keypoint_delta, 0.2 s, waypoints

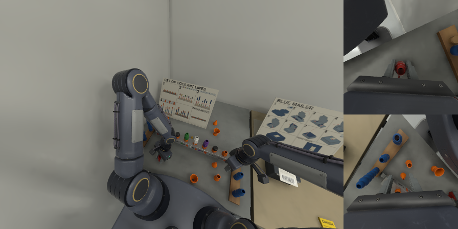R 291 590 175, 0 100 0, -93 0 -38, 45. L -77 718 258, -28 94 -21, -59 0 80, 30. Base. Camera 742, 0 75 66, 100 0 0

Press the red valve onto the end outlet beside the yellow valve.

R500500500 L500501500518500476483500524 B500500500
